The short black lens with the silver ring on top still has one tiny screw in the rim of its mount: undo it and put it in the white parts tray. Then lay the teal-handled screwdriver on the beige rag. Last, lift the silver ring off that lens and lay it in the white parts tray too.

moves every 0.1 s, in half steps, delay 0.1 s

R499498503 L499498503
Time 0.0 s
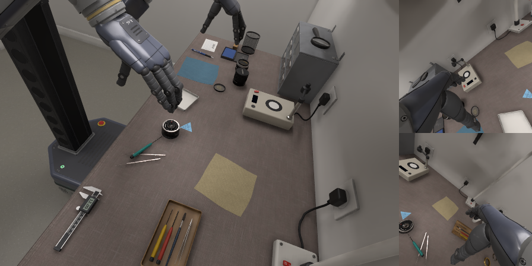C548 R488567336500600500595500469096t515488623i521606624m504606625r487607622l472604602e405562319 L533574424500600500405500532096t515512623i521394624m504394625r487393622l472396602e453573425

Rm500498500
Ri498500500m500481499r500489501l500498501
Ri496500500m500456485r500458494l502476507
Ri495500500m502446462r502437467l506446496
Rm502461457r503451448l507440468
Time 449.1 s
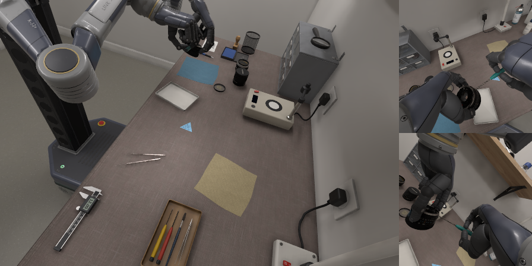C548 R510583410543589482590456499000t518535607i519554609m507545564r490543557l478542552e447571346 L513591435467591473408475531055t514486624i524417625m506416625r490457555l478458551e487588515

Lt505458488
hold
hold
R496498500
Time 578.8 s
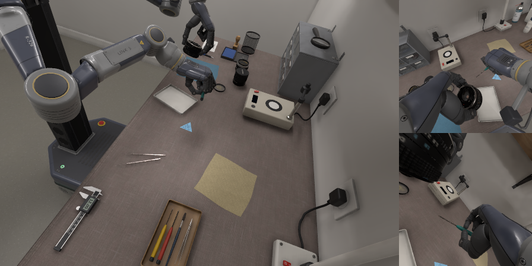C548 R523617396530593478595469500000t518535607i519554609m507545564r490543557l478542552e438583342 L514593435467591474408476532054t516488624i524418626m506420625r490457556l478459551e486588516

R450534509487508527500e523490519
R452534509487508527500
R456534509489508526500
R466534507491506521500
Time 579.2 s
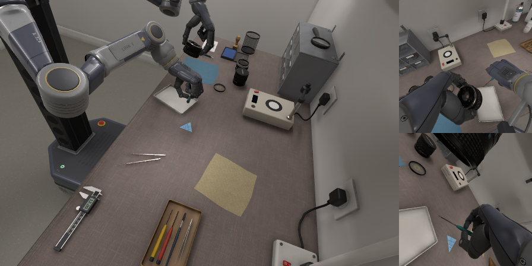C548 R512625397509594468599489496000t518535607i519554609m507545564r490543557l478542552e442582346 L514593435467591474408476532054t516488624i524418626m506420625r490457556l478459551e486588516

R476532505493504514500 Lt502458487
R486528501497502508500
R492522501
R496518500
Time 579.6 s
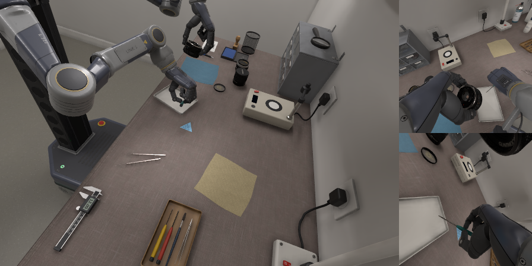C548 R509631398502593464600495495000t518535607i519554609m507545564r490543557l478542552e443584348 L514593435467591474408476532054t515488624i524418626m506420625r490457556l478459551e486588516

R497512499500500500500
R497506499
hold
hold
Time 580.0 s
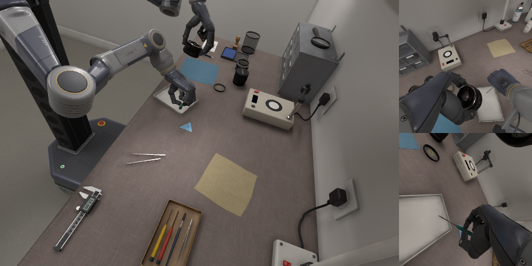C548 R509633398502593464600496495000t518535607i519554609m507545564r490543557l478542552e443585348 L514593435467591474408476532054t515488624i524418626m506420625r490457556l478459551e486588516

hold
R498502501e504494500
R498506501
R498506501
R497506499
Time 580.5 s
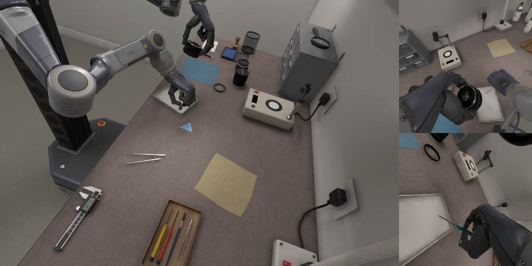C548 R509634398502593464600496495000t518535607i519554609m507545564r490543557l478542552e443585348 L514593435467591474408476532054t515488624i524418626m506420625r490457556l478459551e486588516

R497504499
R497502499
R498502501
R498502501
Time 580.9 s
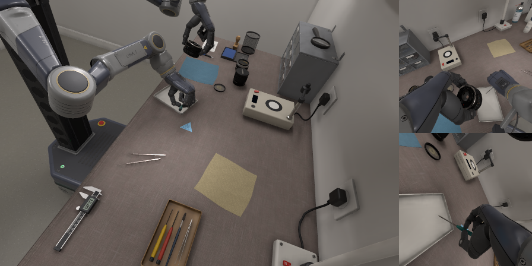C548 R509635398502593464600496495000t518535607i519554609m507545564r490543557l478542552e443586348 L514593435467591474408476532054t515488624i524418626m506420625r490457556l478459551e486588516

R498502501
hold
hold
hold
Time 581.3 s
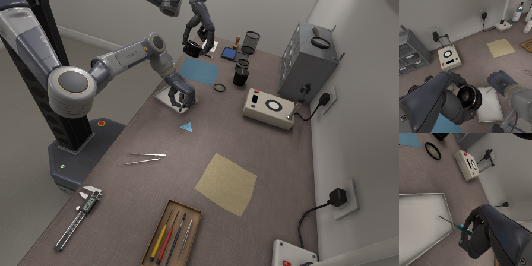C548 R509636398502593464600496495000t518535607i519554609m507545564r490543557l478542552e443586348 L514593435467591474408476532054t515488624i524418626m506420625r490457556l478459551e486588516

hold
hold
R497500499
R497502499
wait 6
R498500501
R498502501
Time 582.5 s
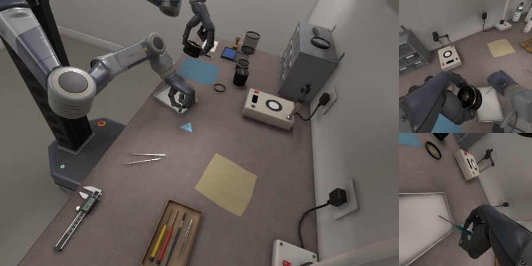C548 R509636398502593464600496495000t518535607i519554609m507545564r490543557l478542552e442586348 L514593435467591474408476532054t515488624i524418626m506420625r490457556l478459551e486588516

hold
R497502499
hold
hold
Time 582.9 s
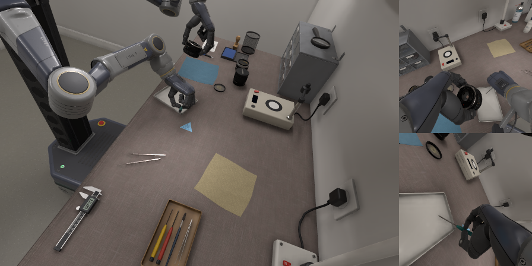C548 R509637398502593465600496495000t518535607i519554609m507545564r490543557l478542552e442586348 L514593435467591474408476532054t515488624i524418626m506420625r490457556l478459551e486588516

hold
R498498501
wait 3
R496498500
R496500500
R494500500
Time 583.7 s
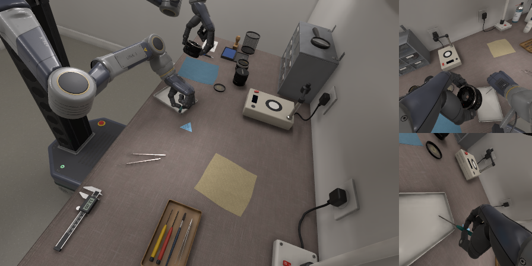C548 R509637398502593464600496495000t518535607i519554609m507545564r490543557l478542552e442587348 L514593435467591474408476532054t515488624i524418626m506420625r490457556l478459551e486588516

hold
R495498498
R494500496
R494500496
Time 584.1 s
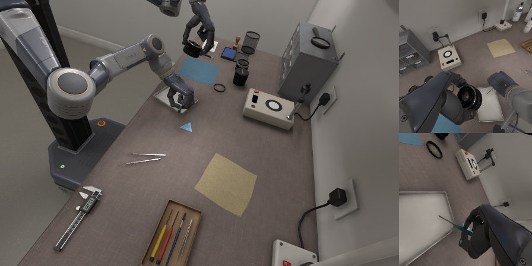C548 R508637398502593464600496495000t518535607i519554609m507545564r490543557l478542552e442587348 L514593435467591474408476532054t515488624i524418626m506420625r490457556l478459551e486588516

R494496496
R496494495
R497492493
R497488493
